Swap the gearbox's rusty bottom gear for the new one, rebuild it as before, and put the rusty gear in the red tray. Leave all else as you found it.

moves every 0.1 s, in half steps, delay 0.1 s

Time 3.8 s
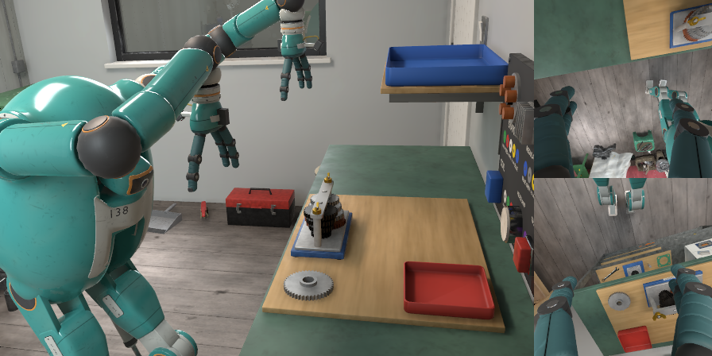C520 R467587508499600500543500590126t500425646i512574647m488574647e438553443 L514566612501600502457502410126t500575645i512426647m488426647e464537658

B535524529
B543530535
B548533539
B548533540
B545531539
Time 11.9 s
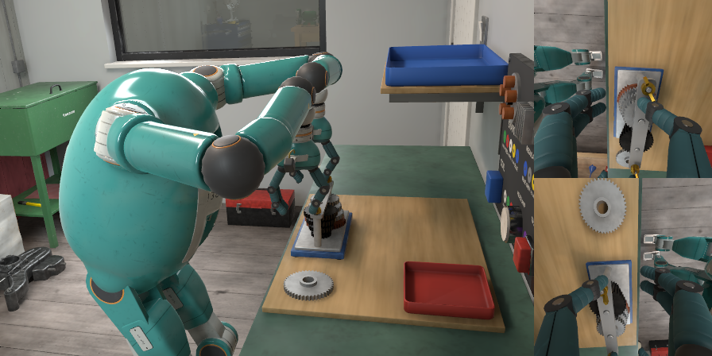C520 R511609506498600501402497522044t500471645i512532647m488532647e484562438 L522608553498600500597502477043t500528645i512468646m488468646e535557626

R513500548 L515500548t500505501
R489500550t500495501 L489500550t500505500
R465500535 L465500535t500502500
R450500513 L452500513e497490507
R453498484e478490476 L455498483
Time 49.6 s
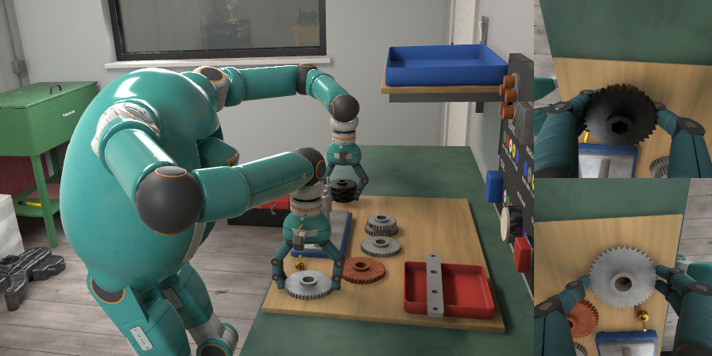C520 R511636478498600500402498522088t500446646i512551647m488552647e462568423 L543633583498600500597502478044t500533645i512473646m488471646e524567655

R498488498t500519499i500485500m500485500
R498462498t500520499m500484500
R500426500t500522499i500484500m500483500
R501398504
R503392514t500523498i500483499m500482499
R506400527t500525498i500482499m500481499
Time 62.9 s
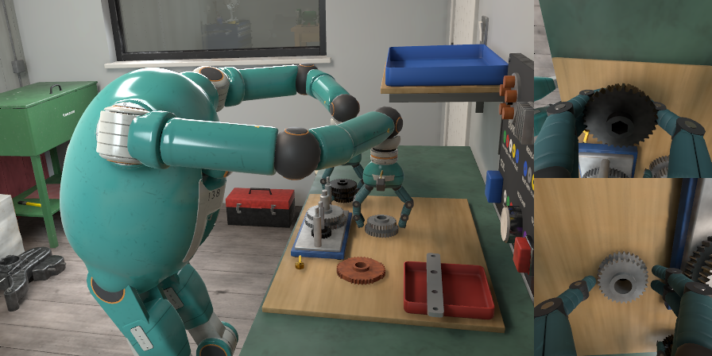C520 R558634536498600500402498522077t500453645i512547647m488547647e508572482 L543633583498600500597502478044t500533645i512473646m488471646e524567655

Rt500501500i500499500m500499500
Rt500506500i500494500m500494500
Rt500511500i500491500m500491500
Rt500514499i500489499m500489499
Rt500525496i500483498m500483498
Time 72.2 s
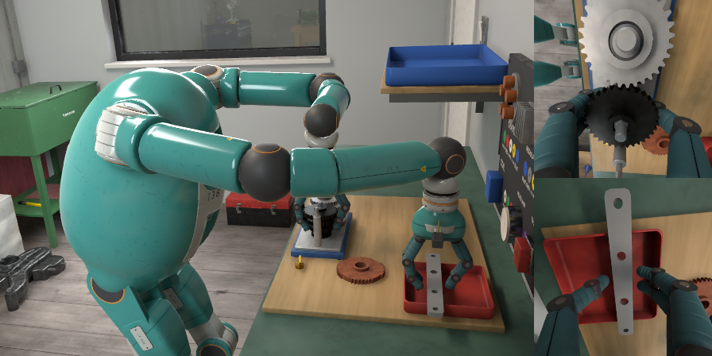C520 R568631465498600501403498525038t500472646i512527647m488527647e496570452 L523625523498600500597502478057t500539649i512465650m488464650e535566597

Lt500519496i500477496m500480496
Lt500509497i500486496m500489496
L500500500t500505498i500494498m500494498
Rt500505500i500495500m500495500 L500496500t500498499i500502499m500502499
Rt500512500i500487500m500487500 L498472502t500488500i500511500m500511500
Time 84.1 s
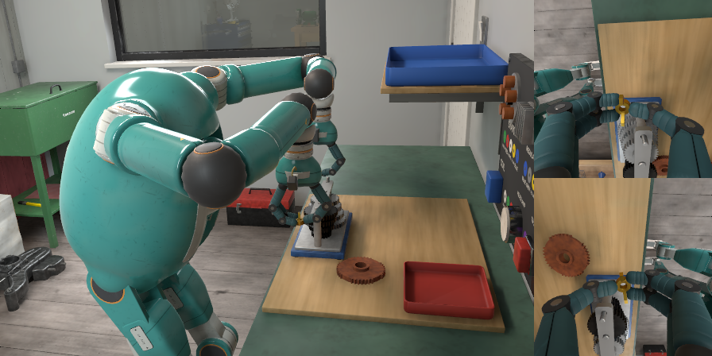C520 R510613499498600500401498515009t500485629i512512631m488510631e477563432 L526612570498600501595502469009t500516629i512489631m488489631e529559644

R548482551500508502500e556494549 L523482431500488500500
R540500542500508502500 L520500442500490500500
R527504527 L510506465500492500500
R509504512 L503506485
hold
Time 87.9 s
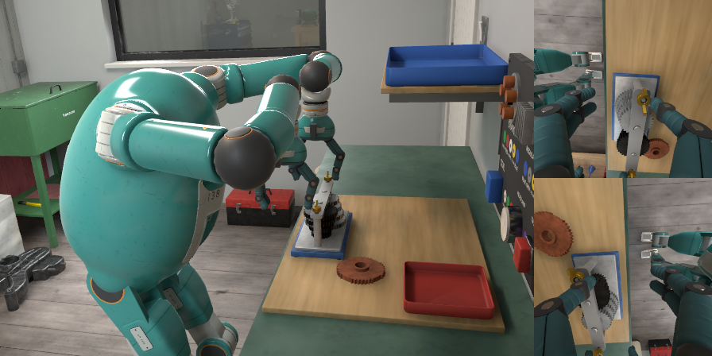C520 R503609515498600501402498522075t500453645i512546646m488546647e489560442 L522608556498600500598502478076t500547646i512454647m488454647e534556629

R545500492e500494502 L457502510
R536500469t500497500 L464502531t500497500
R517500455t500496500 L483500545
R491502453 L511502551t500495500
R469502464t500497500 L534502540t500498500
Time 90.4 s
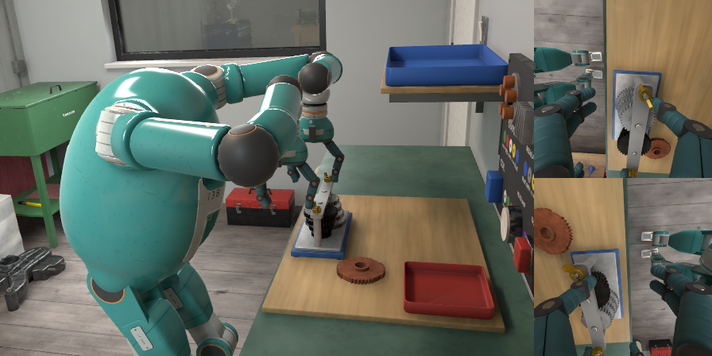C520 R505609517498600500403498522074t500455646i512546646m488546647e490560444 L521609554498600501598502478078t500549645i512454647m488454647e534556627

R536500467 L464500531t500497500
R517500455t500496500 L483502543t500495500
R490502457 L511502547t500494501
R479502470t500497500 L525502537
R484500483 Lt500499500
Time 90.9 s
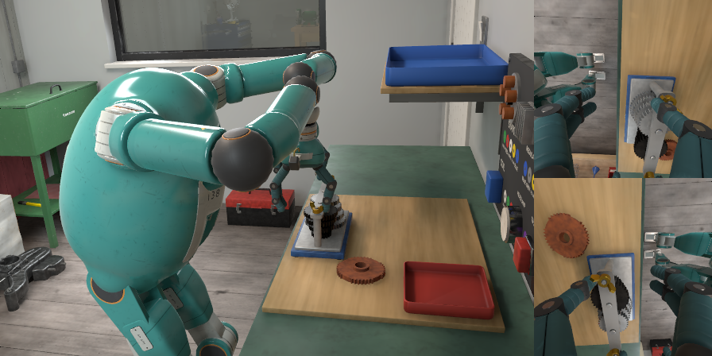C520 R511609510498600501402498522076t500452646i512546646m488546647e486560440 L515609561498600500597502476075t500547645i512454647m488454647e533556633

L507500505
Rt500502500 Lt500502500
Rt500503500 L502500502t500504500
hold
Rt500504500 Lt500505500
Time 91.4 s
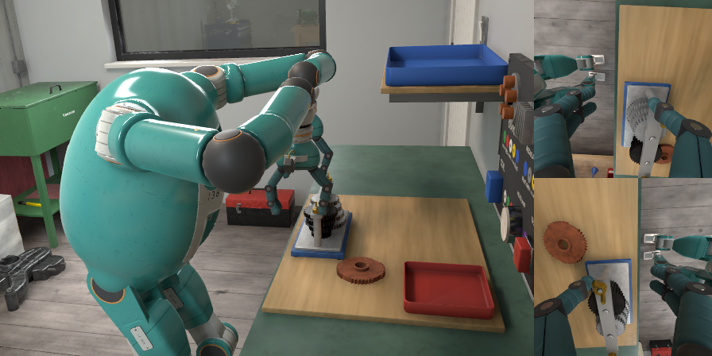C520 R509609508498600501402498522078t500450645i512546646m488546647e484560438 L517609563498600501597502477073t500544646i512454647m488454647e532556636

hold
Rt500504500
Rt500504500 Lt500504499
hold
Rt500504500
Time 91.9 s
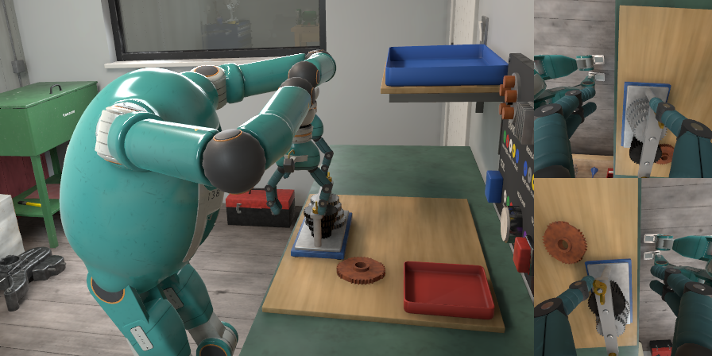C520 R509609508498600501402498522077t500452645i512546646m488546647e484560438 L517609563498600501597502477075t500547646i512454647m488454647e532556636

hold
Rt500504500 Lt500503500
hold
hold
hold
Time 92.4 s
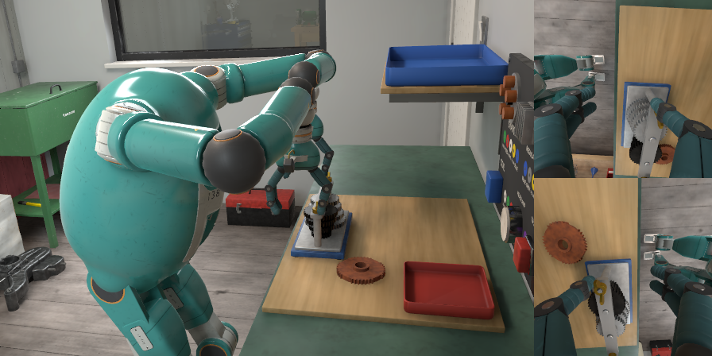C520 R509609508498600501403498522076t500453645i512546646m488546647e484560438 L517609563498600501597502477076t500547645i512454647m488454647e532556636

R480500501 L520500499
R460502503 L540500497
R461502519 L539500481
R475500536 L524502462
R500500545 L500500453
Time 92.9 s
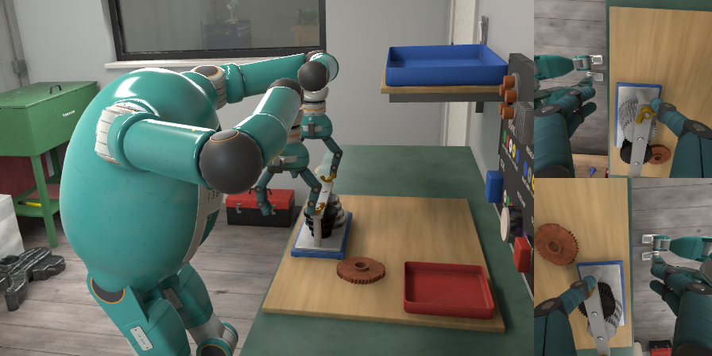C520 R503610509498600501403498522076t500453645i512546646m488546647e484560437 L523609562498600501597502478076t500548645i512454647m488454647e532556635

R522500542 L478500458
R538498524 L460500478t500500501
R548498503t500499500 L452500498
R540500479t500497500 L458500522t500497501
R526502459t500495500 L474500539t500494500
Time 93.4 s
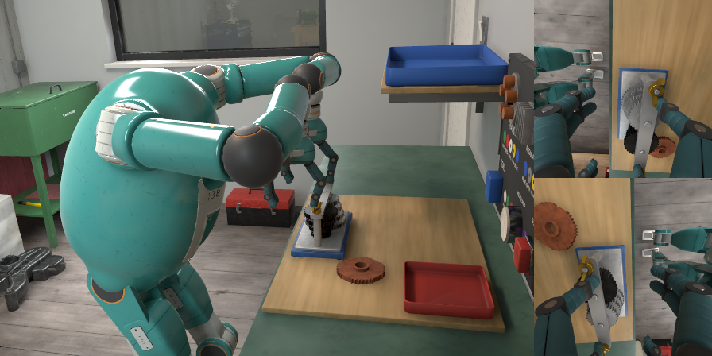C520 R510609516498600501402497522070t500459645i512546646m488546647e490561444 L516609555499600501597502477082t500553646i512454647m488454647e534556627

R501502451t500494500 L499502549t500493500
R479502453t500495500e460490458 L526502552t500494500
R461500474t500497500 L542500530t500498500
R452500497t500499500 L550500503
R460500521 L542500476
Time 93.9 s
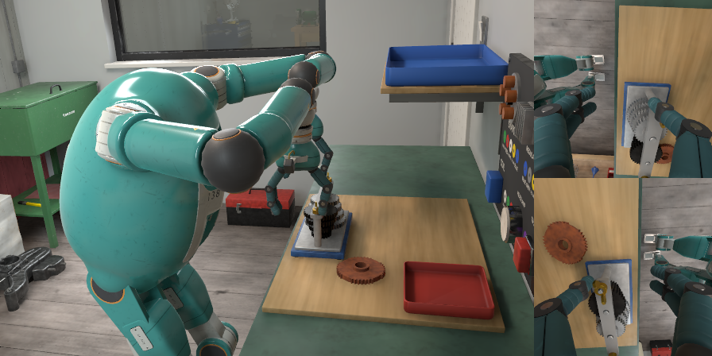C520 R506609507498600501402498522079t500449645i512546646m488546647e483559437 L519609564498600500597502477072t500543646i512454647m488454647e532557637

R474500539t500503500 L526502459t500504500
R500500543t500505500 L500500457e511494457
R522500542 L478500464t500505500
R529500528 L470500478
R527500512 L473500490
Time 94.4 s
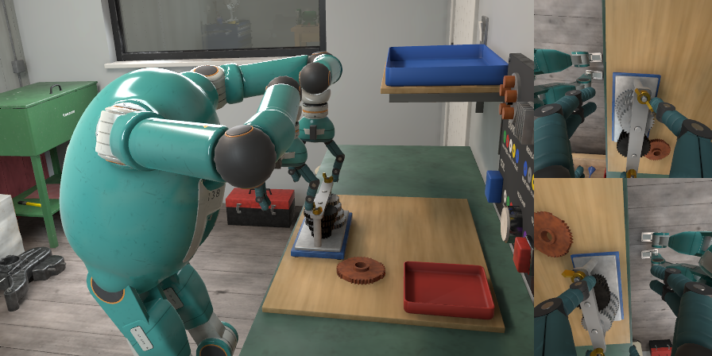C520 R505609516498600500403498523074t500455645i512546646m488546647e490560444 L521609555498600501597502478078t500549646i512454647m488454647e534556627

R527500500 L475500499
R523500495 L479500505t500497500
R515500495t500494500 L487500505t500495500
Rt500492501 Lt500493500
Rt500490501 Lt500491500
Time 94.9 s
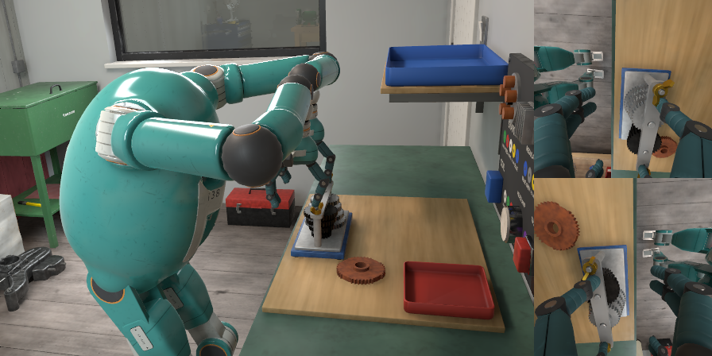C520 R509609517498600501402497522069t500459645i512546646m488546647e491560445 L517609555499600500597502478083t500554645i512454647m488454647e535556627

Rt500489500 Lt500489500
Rt500488500 Lt500488500
Rt500487499 Lt500488500
Rt500486499 Lt500487500
Rt500486499 Lt500487500
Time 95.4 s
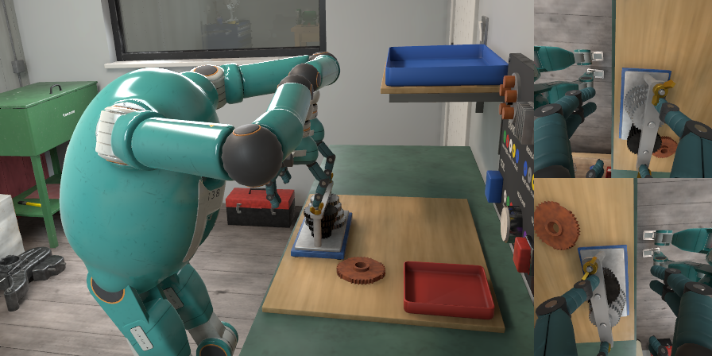C520 R509609517498600501402498522071t500458646i512546646m488546647e491560445 L517609555498600500597502478081t500552645i512454647m488454647e535556627

Rt500486499 Lt500486499
Rt500486499 Lt500486499
Rt500485499 Lt500486499
hold
Rt500485499 Lt500486500
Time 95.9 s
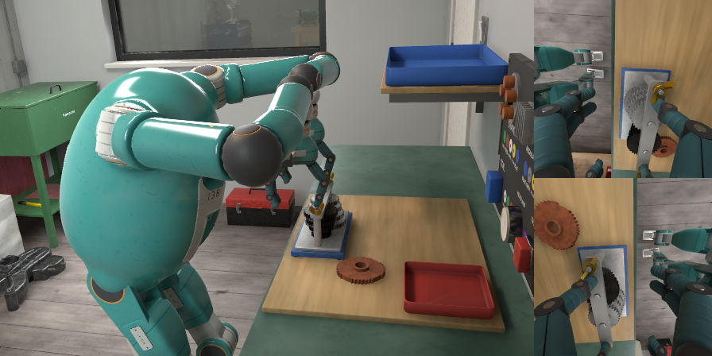C520 R509609517498600501402497521074t500455646i512546646m488546647e491560445 L517609555498600500597502477078t500549645i512454647m488454647e535556627

hold
R503500495t500479497i500507500m500506500 L500500502
R487500499t500470495i500514500m500514500 L516500498
R477490499t500468495 L526490498t500487499
R487466497t500473494 L518466500t500492499
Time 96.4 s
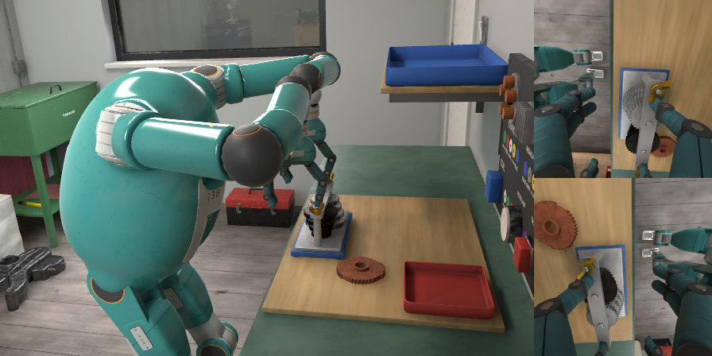C520 R507610517497600501402497521088t500446646i512552647m488552647e491560445 L518609554498600500597502477072t500543646i512454647m488454647e535556627

R508444488t500480494 L510440510t500497500
R533438472 L505424530t500505501
R548448458t500507502 L508426552t500510501
R564470447t500517505 L509448578t500510500
R573490440t500517504 L511472596
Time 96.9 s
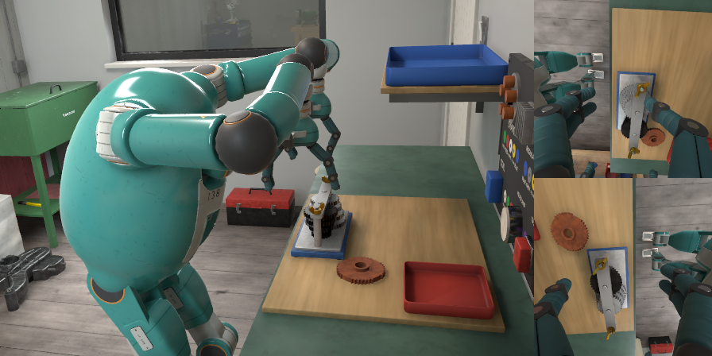C520 R511598512498600501402497522120t500422641i512559647m488559647e488554443 L522593560498600500597502477069t500540646i512454647m488454647e532548633

R577500440t500510502 L513490604
R576508438e492502492 L511498596
R573522440 L508504572
R564540449 L506506544
R548568460 L502506520
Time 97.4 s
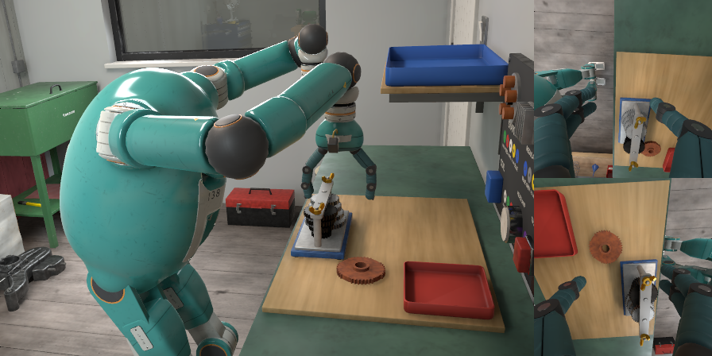C520 R532599495497600501403497522103t500439645i512559646m488559647e486557439 L524590586498600500597502477075t500547645i512454647m488454647e519547659

R531586474
R514594489
R503592497
R500580500
R500558500
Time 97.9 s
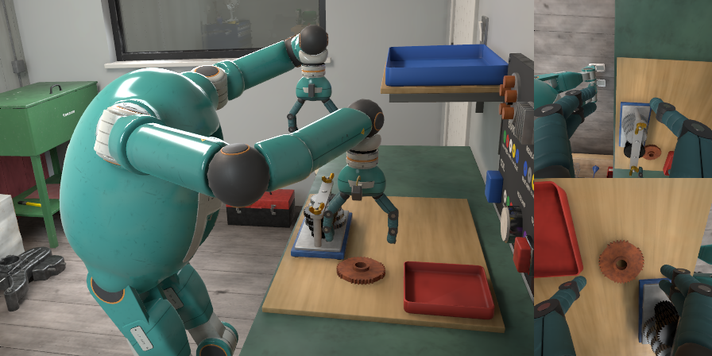C520 R538623490497600501403497522103t500439645i512559646m488559647e485569439 L525591587498600501597502477075t500547645i512454647m488454647e519547660

R500528500e500506498
hold
R498500500
hold
R500504500t500504500i500496500m500496500
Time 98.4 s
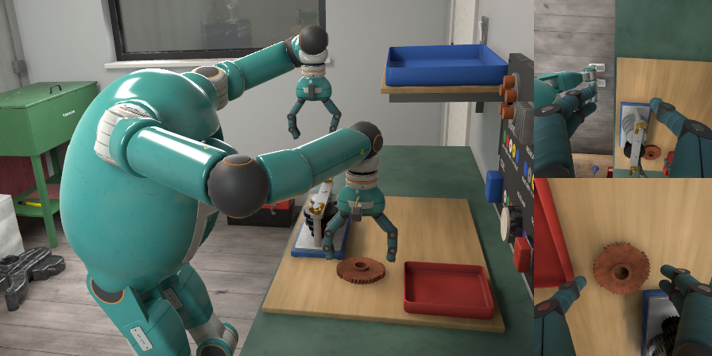C520 R538628490498600501402498522103t500439645i512559646m488559647e485570439 L525590587498600501597502477075t500547645i512454647m488454647e519547660

R502518498t500506501i500495501m500495501
R503532497t500499500i500499500m500499500
R502536498t500503501i500496501m500496501
R500532500t500516501i500486501m500487501
R500518500t500501500i500500499m500501500
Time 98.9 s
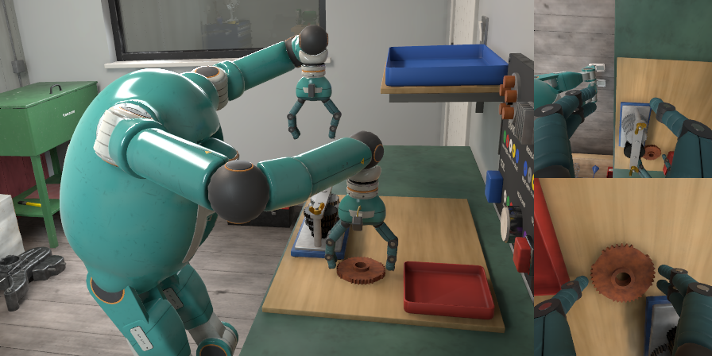C520 R538635490498600501403497522094t500443646i512555647m488555647e485573439 L525591587498600501597502477075t500547645i512454647m488454647e519547660

Ri500503499m500502499
Rt500497499i500504499m500503499
Ri500502500 L502500500
Rt500499500i500494500m500496500
R500506500i500488499m500488499
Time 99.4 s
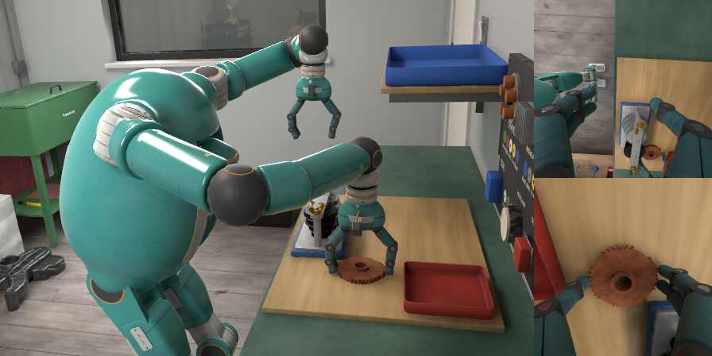C520 R538636490499600501402498522093t500444645i512555646m488555647e485574439 L525591587498600501597502477075t500547645i512454647m488454647e519547660

Ri500488498
R500506500t500503500i500499500m500499500
Rt500521500i500492501m500492501
Rt500535497i500481500m500482500
Rt500541494i500472498m500473498
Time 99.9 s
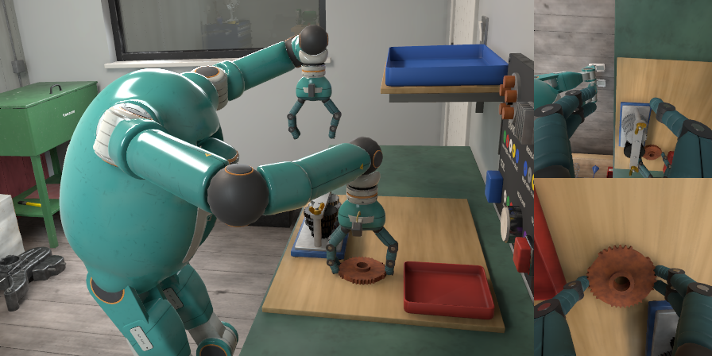C520 R539636490499600501402498522088t500445645i512550646m488551646e485574439 L525591587498600501597502477075t500547645i512454647m488454647e519547660

Rt500538495i500471498m500472498
R498498500t500541493i500468497m500469497
R498476500
R498446500
R502410500
R507396494500506498500
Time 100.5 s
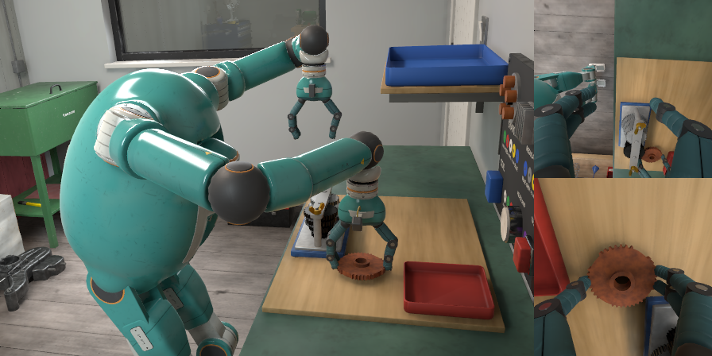C520 R538631490498600501403497522086t500447645i512550646m488550646e485571439 L525591587498600501597502477075t500547645i512454647m488454647e519547660

R527406482500516500500
R544432469500526500500
R555462463500534500500
R559484460500536500500
R559496460500538500500e519492522
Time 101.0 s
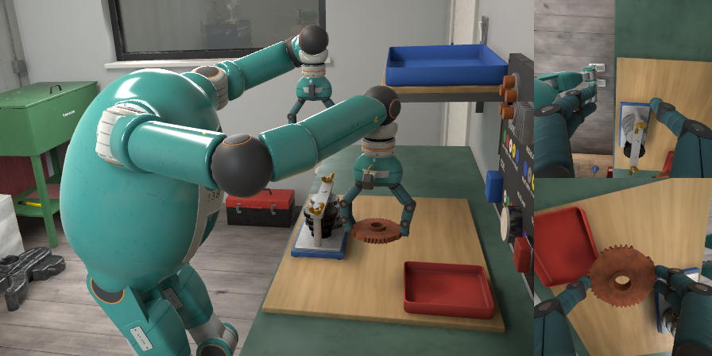C520 R549611483498600501410498543086t500447645i512550646m488550646e488562442 L525591587498600501597502477075t500547645i512454647m488454647e519547660

R559498460500538500500e522490526
R561496460500536500500
R559500460500536500500
R560504458500538498500
R555522461498534498500
